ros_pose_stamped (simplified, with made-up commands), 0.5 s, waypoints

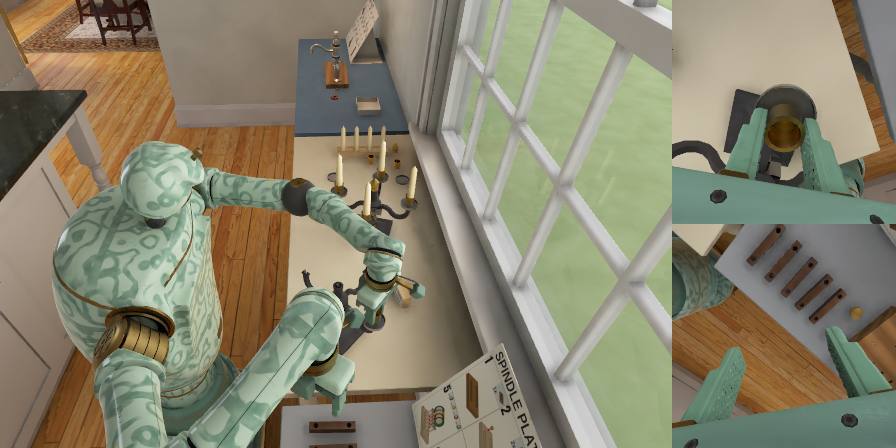R 415 -342 338, 0 0 -100, 83 -56 0, 69. L 554 -70 176, -2 2 -100, -64 -77 0, 29. Base. Camera 426 -672 1023, 4 74 -68, 100 -5 0
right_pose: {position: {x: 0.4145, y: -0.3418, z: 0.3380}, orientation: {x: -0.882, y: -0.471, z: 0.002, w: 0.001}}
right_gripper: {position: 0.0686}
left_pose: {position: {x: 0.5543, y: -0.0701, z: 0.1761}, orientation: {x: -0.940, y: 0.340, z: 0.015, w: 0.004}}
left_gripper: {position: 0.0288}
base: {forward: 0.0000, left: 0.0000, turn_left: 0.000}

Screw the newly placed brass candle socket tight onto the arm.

left_pose: {position: {x: 0.5549, y: -0.0702, z: 0.1765}, orientation: {x: -0.793, y: 0.609, z: 0.014, w: 0.000}}
left_gripper: {position: 0.0000}
base: {forward: 0.0000, left: -0.0001, turn_left: 0.000}
